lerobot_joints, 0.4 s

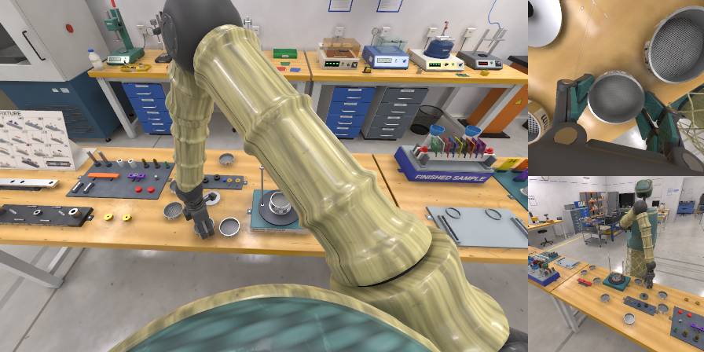R joints 121 -20 21 104 -26 -18 126, 622 99 25, 0 0 -100, -96 -27 0, 79. Torso joints 713. Base. Head -15 46. Camera 127 -20 782, 67 -18 -72, -26 -97 0
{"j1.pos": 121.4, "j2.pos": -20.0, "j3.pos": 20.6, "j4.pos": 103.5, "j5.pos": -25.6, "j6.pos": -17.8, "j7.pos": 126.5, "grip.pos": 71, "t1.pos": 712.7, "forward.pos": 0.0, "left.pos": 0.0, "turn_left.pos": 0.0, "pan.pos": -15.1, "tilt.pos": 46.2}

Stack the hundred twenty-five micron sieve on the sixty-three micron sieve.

{"j1.pos": 121.7, "j2.pos": -19.8, "j3.pos": 20.8, "j4.pos": 103.7, "j5.pos": -25.5, "j6.pos": -18.0, "j7.pos": 126.3, "grip.pos": 61, "t1.pos": 712.9, "forward.pos": 0.0, "left.pos": 0.0, "turn_left.pos": 0.0, "pan.pos": -15.1, "tilt.pos": 46.2}
